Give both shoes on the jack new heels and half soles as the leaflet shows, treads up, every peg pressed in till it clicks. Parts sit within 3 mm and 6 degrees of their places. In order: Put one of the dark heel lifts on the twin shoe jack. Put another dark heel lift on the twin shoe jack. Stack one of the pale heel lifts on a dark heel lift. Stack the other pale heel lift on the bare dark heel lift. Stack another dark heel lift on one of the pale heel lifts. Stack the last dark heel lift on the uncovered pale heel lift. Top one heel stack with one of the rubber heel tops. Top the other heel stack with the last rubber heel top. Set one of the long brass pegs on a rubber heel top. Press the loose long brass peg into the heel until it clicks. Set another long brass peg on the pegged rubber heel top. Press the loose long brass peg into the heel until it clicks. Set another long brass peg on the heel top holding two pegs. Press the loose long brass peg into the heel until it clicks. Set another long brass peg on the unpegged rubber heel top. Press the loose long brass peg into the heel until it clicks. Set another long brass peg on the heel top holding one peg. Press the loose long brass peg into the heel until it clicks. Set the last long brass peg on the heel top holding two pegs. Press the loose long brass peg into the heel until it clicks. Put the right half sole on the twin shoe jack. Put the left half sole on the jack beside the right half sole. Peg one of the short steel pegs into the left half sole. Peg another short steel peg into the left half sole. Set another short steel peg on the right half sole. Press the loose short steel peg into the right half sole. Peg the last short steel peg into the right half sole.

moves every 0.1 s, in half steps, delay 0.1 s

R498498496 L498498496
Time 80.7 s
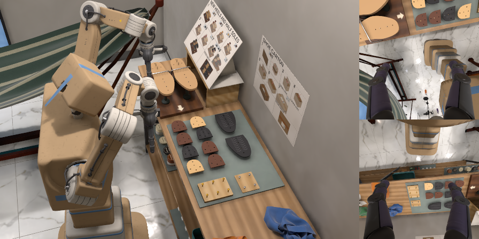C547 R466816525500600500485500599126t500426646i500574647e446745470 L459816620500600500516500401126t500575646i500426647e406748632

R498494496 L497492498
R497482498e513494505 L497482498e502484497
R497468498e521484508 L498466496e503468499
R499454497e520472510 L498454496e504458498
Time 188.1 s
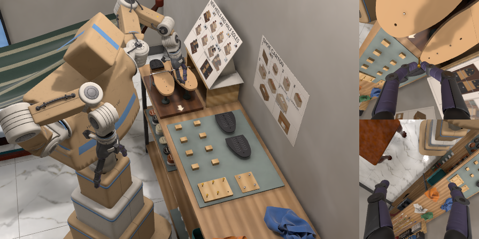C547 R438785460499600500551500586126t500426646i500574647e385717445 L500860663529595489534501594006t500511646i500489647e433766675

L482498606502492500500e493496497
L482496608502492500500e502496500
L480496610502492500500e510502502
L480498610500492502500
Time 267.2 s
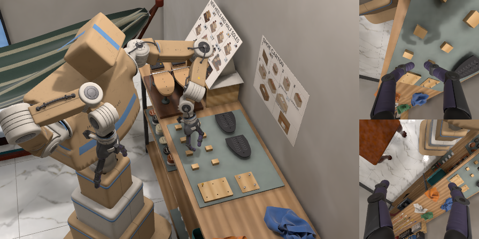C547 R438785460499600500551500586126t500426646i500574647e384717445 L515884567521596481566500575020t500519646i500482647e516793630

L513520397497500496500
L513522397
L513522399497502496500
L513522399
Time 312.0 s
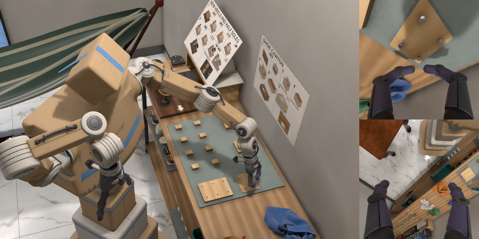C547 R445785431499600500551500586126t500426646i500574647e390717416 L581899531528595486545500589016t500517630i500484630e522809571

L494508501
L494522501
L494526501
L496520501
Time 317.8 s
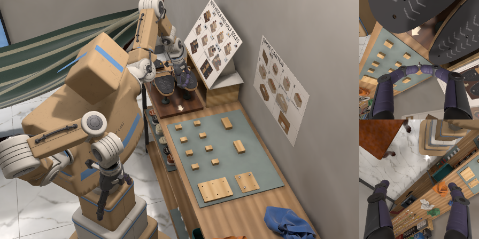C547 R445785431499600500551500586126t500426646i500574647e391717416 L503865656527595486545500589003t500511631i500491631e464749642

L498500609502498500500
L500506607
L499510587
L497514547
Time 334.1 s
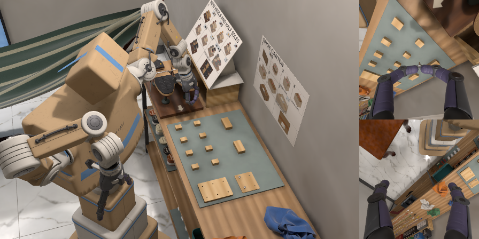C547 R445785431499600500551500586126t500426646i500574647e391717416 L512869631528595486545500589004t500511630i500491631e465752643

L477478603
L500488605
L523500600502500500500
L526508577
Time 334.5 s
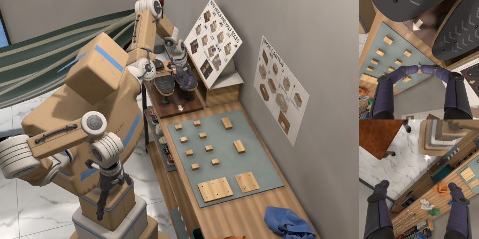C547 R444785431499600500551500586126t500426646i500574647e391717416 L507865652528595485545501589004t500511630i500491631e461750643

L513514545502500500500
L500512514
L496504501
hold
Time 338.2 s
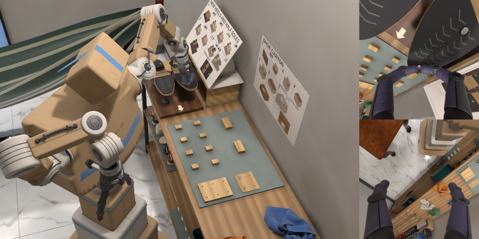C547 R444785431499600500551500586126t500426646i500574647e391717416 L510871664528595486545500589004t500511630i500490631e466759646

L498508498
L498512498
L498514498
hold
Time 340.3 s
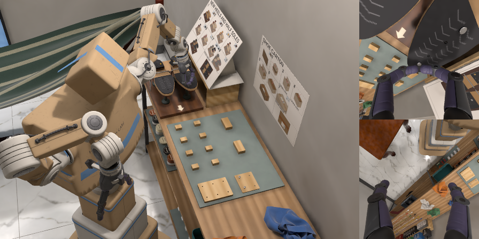C547 R445785431499600500551500586126t500426646i500574647e391717416 L510871664528595486545500589002t500510630i500492631e466758645

L498498498t500496500
L498502498t500498500i500501500
L498506498t500499499i500504498
L498508500t500499498i500505497
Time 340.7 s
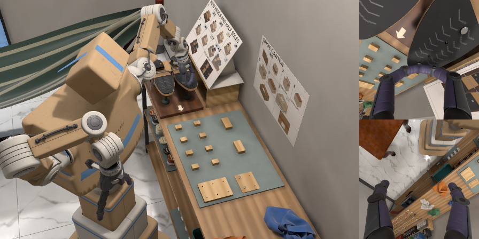C547 R445785431499600500551500586126t500426646i500574647e391717416 L510871664528595486545500589000t500507630i500494631e466759646

L498508500
L498506498t500498499i500505498
Lt500495498i500509496
Lt500494497i500510495
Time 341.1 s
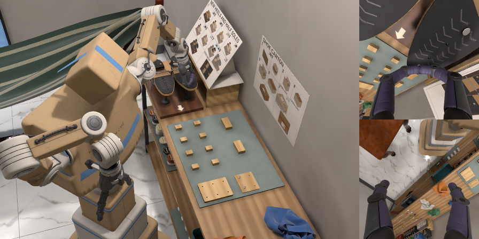C547 R444785431499600500551500586126t500426646i500574647e391717416 L510872664528595486545500589000t500508629i500495630e466760646

hold
L496500499
L495478497t500498499i500505497e488486498
L494456487t500505501i500495500e479466493
L482456450t500509502i500489501
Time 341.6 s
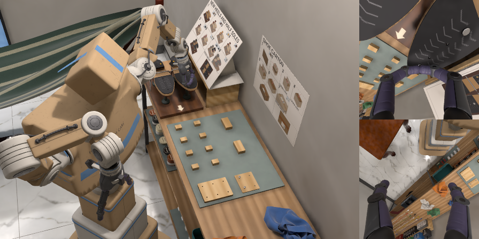C547 R445785432499600500551500586126t500426646i500574647e391717416 L510871664528595486545500589000t500507629i500495630e465759646

L472476411t500509502i500489501
L480494392t500505500i500492501
L495506387
L516516390
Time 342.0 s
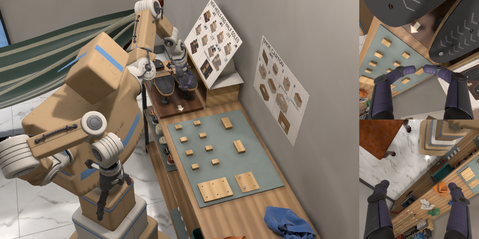C547 R444785431499600500551500586126t500426646i500574647e391717416 L506866649528595487545499589015t500517631i500485630e460750643

L533522396
L543524398498500500500
L548524404
L550524403
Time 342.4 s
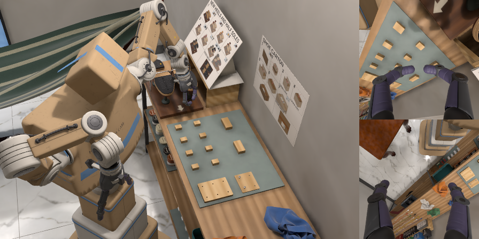C547 R445785432499600500551500586126t500426646i500574647e391717416 L512871627528595486545500589017t500517630i500484631e467754644

L552524403
L551524407
L550524405500500500500
L550524405
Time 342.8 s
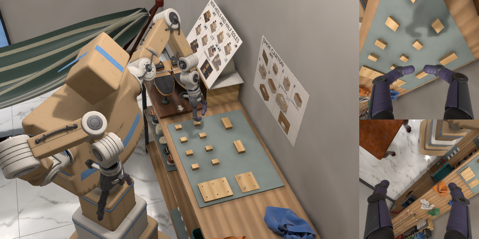C547 R445785431499600500551500586126t500426646i500574647e391717416 L524877606528595486545500589017t500517630i500484631e482766643

L550524405
L552526405
L550526405
L550524405
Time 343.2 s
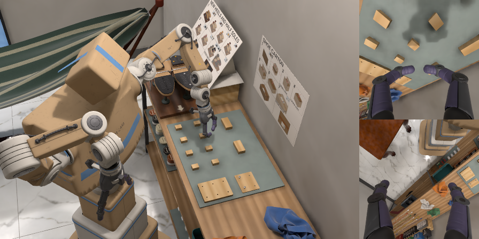C547 R445785431499600500551500586126t500426646i500574647e391717416 L535883586527595486545500589017t500517630i500484631e497782636

L550524405e566560427
L550524405
L552524405
L550526405
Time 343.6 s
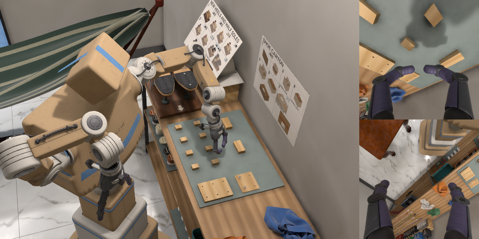C547 R445785431499600500551500586126t500426646i500574647e390717416 L546889566527595486545500589017t500517630i500484631e510795622

L550524405
L550522405
L551524407
L552524405
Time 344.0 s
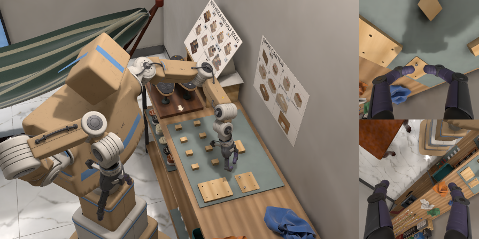C547 R445785431499600500551500586126t500426646i500574647e390717416 L558895546527595486545500589017t500517630i500484631e519804602

L549522410
L533514436
L516506469
L507500491
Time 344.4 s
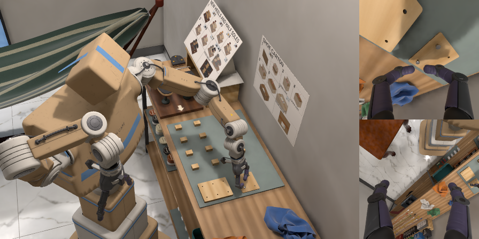C547 R445785431499600500551500586126t500426646i500574647e390717416 L568900528527595486545500589017t500517630i500484631e522809580

L500498500
hold
hold
hold
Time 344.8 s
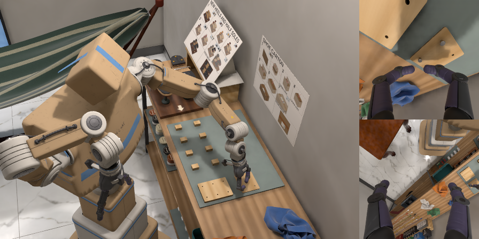C547 R444785431499600500551500586126t500426646i500574647e390717416 L568900527527595486545500589017t500517630i500484631e522809578

hold
hold
L498498502
hold
hold
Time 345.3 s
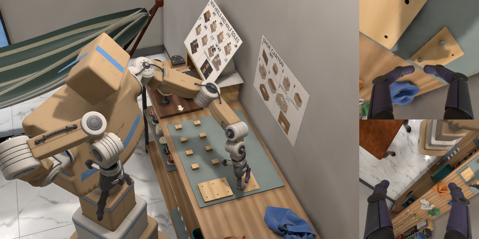C547 R445785431499600500551500586126t500426646i500574647e390717416 L569901527527595486545500589017t500517630i500484631e522809578

hold
L498506500
L500516500
L498520500
L498516500
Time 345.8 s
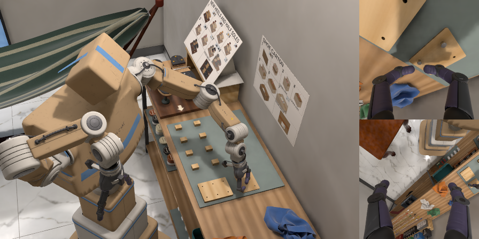C547 R445785431499600500551500586126t500426646i500574647e390717416 L569903527527595486545500589017t500517630i500484631e521810577

L498508502
L498502500
hold
L496496501
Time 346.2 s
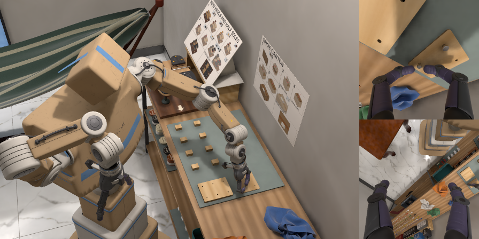C547 R445785431499600500551500586126t500426646i500574647e390717416 L569906527527595486545500589017t500517630i500484631e521811576

hold
hold
Lt500494500i500505500
hold
Li500505500
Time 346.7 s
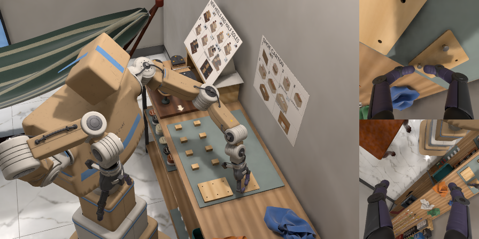C547 R445785431499600500551500586126t500426646i500574647e390717416 L569905527527595486545500589015t500516630i500484631e521811576

Lt500497500i500505500
Lt500497500i500505500
Lt500500501i500501500
L498498500t500500499i500503498
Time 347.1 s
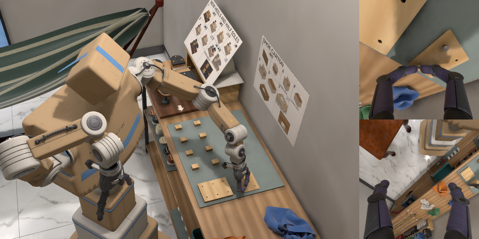C547 R445785431499600500551500586126t500426646i500574647e390717416 L569905527527595486545500589004t500510630i500490631e521811576

Lt500499498i500504497
Lt500497498i500505497
Lt500497499
Lt500498499i500504498
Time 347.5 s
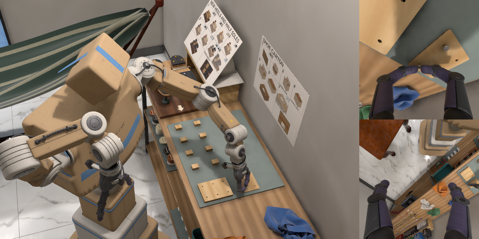C547 R445785431499600500551500586126t500426646i500574647e390717416 L569905527527595486545500589004t500511630i500490630e521811576

L496494501i500503499
L496492501
L498488500
L496482503
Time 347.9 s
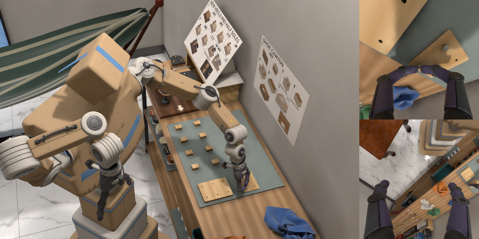C547 R445785431499600500551500586126t500426646i500574647e390717416 L569905527527595486545500589004t500511630i500490631e521811576

L488466516
L479454536
L465458560
L452466582e491474599
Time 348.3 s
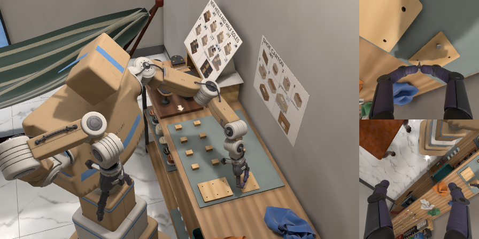C547 R445785431499600500551500586126t500426646i500574647e390717416 L567899530528595486545500589004t500511630i500490631e522809583

L445470591e483470602
L443470594i500504498e475468599
L444472596e468466596
L445470593t500497499i500505498
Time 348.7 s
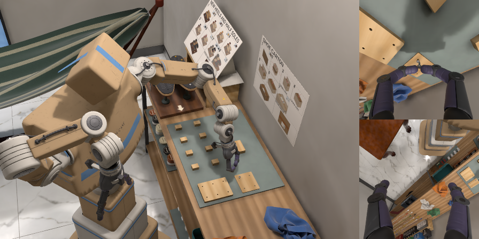C547 R445785431499600500551500586126t500426646i500574647e390717416 L557893549528595486545500589004t500511630i500490631e518803605

L443472594
L445470591
L443470594t500497498
L443470594
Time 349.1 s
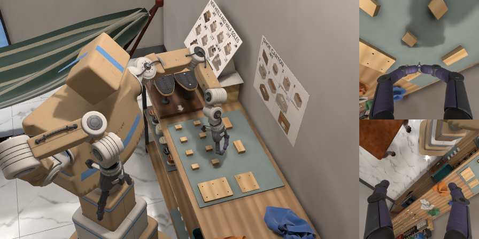C547 R445785431499600500551500586126t500426646i500574647e390717416 L546887568528595486545500589004t500511630i500490631e509794624

L445470591
L445470591t500498498i500504497
L447470591t500497498
L445470591t500498498i500503498
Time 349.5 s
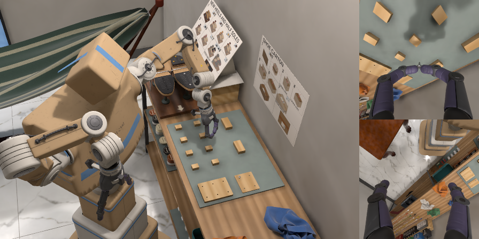C547 R445785431499600500551500586126t500426646i500574647e391717416 L534881588528595486545500589004t500511630i500491631e495780637

L445468591
L445468591t500498499e426434519
L445470591
L443470594
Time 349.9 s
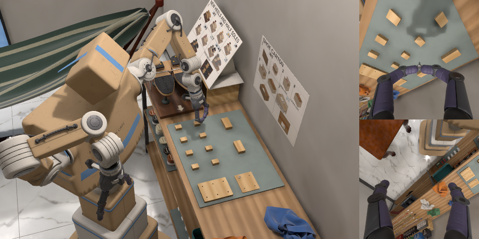C547 R445785431499600500551500586126t500426646i500574647e391717416 L523875608527595486545500589004t500511630i500491631e480764643

L445470591
L447470591
L443472594
L441476592
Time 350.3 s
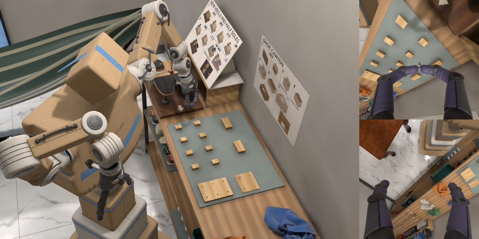C547 R445785431499600500551500586126t500426646i500574647e391717416 L512869627527595486545500589004t500511630i500491631e466753643

L437480591e451482497
L434482587
L430488585
L428492586
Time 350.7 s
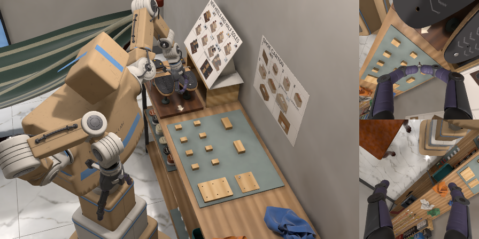C547 R445785431499600500551500586126t500426646i500574647e391717416 L499865646527595486545500589004t500511630i500491631e456748643

L430496584
L427498582
L427502580
L434508575
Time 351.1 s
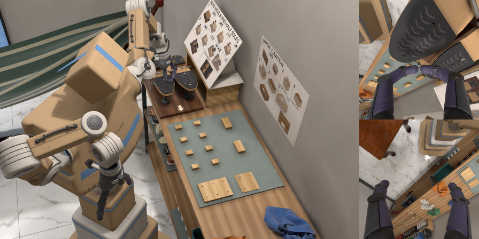C547 R444785431499600500551500586126t500426646i500574647e391717416 L484865665527595485545501589003t500511630i500491631e449750643

L457512549
L483514521
L497508505
L500502500
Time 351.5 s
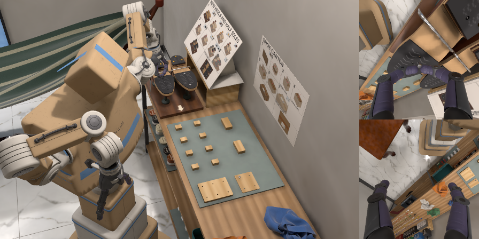C547 R444785432499600500551500586126t500426646i500574647e391717416 L475867676528595485545501589003t500511630i500491631e446757645

hold
hold
hold
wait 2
L499496496
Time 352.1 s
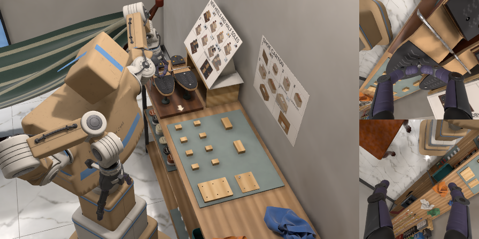C547 R444785432499600500551500586126t500426646i500574647e391717416 L475868676527595486545500589004t500511630i500491631e446757645

hold
hold
hold
L496498501502500498500
L494500501507500495500
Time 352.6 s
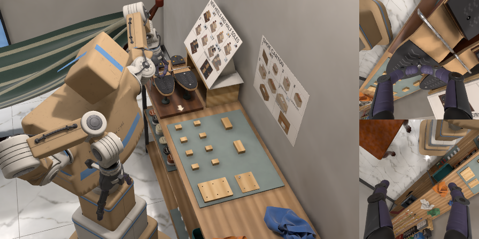C547 R444785431499600500551500586126t500426646i500574647e391717416 L475868676527595486545500589004t500511630i500491631e446757645

L492502499509500495500
L492504499509500495500
L494504501508500497500
L496502501
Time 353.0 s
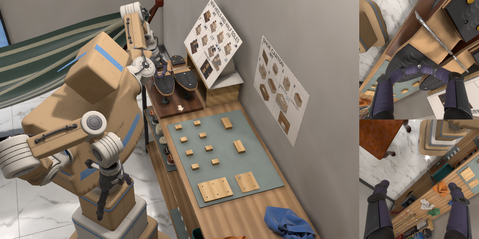C547 R444785431499600500551500586126t500426646i500574647e391717416 L474869676531595492545493589004t500511630i500490631e443757645

L498502498502500500500
L500504498
hold
hold
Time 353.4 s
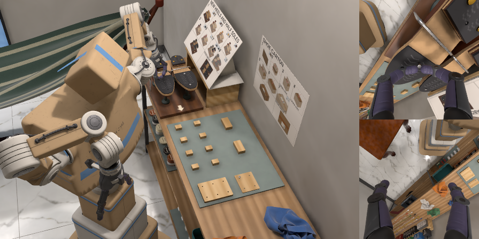C547 R444785431499600500551500586126t500426646i500574647e391717416 L474870676531595493545492589004t500511630i500490631e443758645

hold
hold
hold
L500502500
L500506500
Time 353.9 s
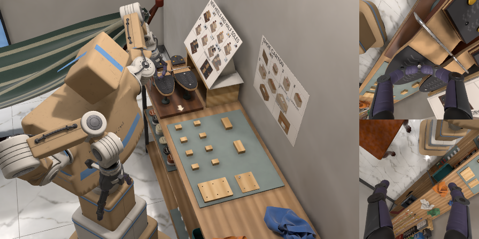C547 R444785431499600500551500586126t500426646i500574647e391717416 L474870676531595493545492589004t500511630i500490631e443758645

Lt500497498
hold
Li500504499
hold
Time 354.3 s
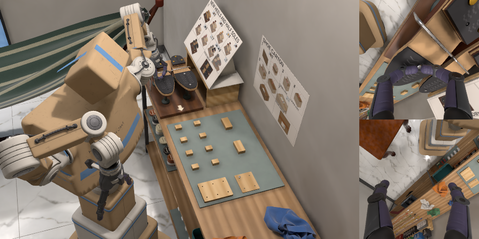C547 R444785431499600500551500586126t500426646i500574647e391717416 L474871677531595493545492589004t500511630i500490630e443759645

hold
L499500496
hold
hold
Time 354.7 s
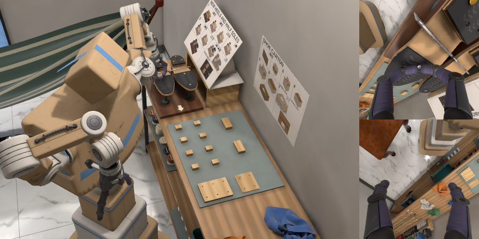C547 R444785431499600500551500586126t500426646i500574647e391717416 L474871677531595493545492589004t500511630i500490631e443759645

hold
Lt500496498i500505498
L500500498t500494497i500509496
L500502498t500493496i500510495
L500504498
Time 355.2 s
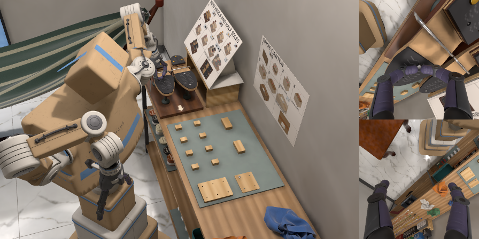C547 R444785432499600500551500586126t500426646i500574647e391717416 L474871676531595493545492589004t500511630i500490631e443759645

L500506498
L500510498
L500512498
L500512498
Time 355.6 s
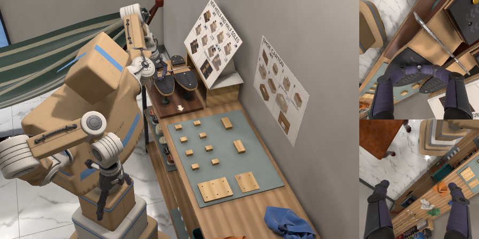C547 R444785431499600500551500586126t500426646i500574647e391717416 L474872676531595493545492589004t500511629i500490630e443759646

L500512498
hold
hold
L498502500t500496498i500505498
L498498500t500499500i500501500
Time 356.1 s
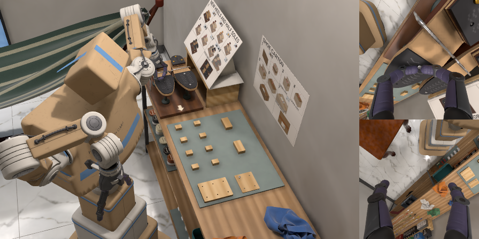C547 R444785431499600500551500586126t500426646i500574647e391717416 L474873676531595493545492589004t500511629i500491630e443760646

Lt500502500i500498500
L498496500t500505500i500496500
L498490500
L498484498t500502500
